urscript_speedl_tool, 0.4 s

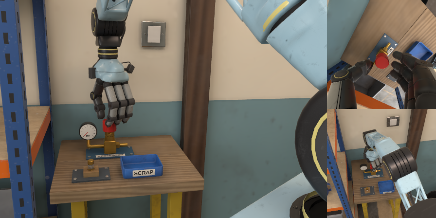R -162 269 934, 0 100 0, 72 0 -69, 56, tips 0 -41 176, 30 38 178, 0 38 178, -30 38 178. Camera 398, 1 25 97, 100 -3 0

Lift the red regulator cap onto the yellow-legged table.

speedl(in_tool([0.001, 0.002, 0.035, 0.01, 0.00, 0.19]), a=5)
rq_move(162)
set_thumb([0.000, 0.000, 0.000])
set_index([0.000, 0.000, 0.000])
set_middle([0.000, 0.000, 0.000])
set_ring([0.000, 0.000, 0.000])
